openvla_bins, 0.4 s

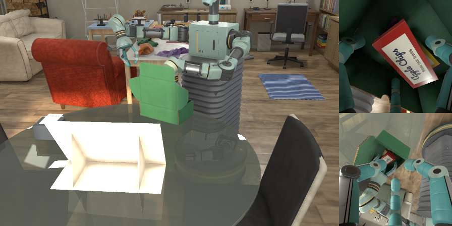R -221 -284 1845, 32 94 9, 55 -26 80, 36, tips 0 -26 147, 22 13 147, -23 13 147. L 21 -33 1796, 2 91 41, -77 28 -58, 110, tips 0 63 147, 54 -31 146, -55 -31 147. Base. Camera 762, -2 -91 -41

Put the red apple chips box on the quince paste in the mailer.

128 128 128 128 128 128 66 128 128 128 128 128 128 128 128 128 127 93 113 128 128 128 199 128 128 128 128 128 128 128 127 128 128 128 128
